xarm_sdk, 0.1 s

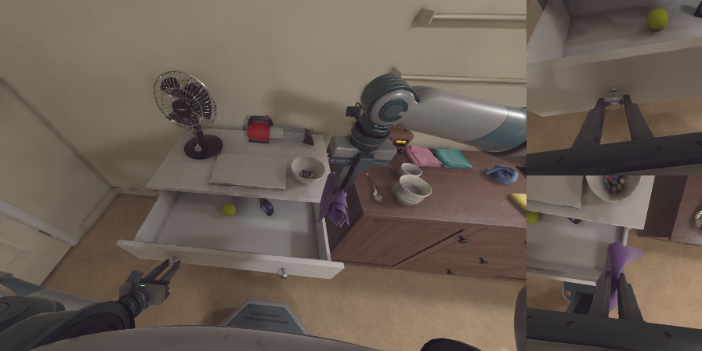R 460 -181 381, 0 1 -100, 0 -100 -1, 12. L 296 375 53, 71 0 -70, 0 -100 0, 34. Base. Head 5 48. Camera 133 9 783, 67 6 -74, 9 -100 0
right.set_servo_cartesian([460.3, -180.9, 380.9, -179.7, -0.1, 0.1])
right.set_gripper_position(80)
left.set_servo_cartesian([296.1, 374.7, 52.9, -179.6, -45.5, -0.2])
left.set_gripper_position(227)
base.move(0.0, 0.0, 0.0)
head.move(5.1, 48.0)

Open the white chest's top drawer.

right.set_servo_cartesian([460.3, -181.2, 380.9, -179.5, -0.1, 0.2])
right.set_gripper_position(59)
left.set_servo_cartesian([291.1, 372.1, 53.0, -180.2, -45.0, 0.3])
left.set_gripper_position(160)
base.move(-0.2, 0.0, 0.0)
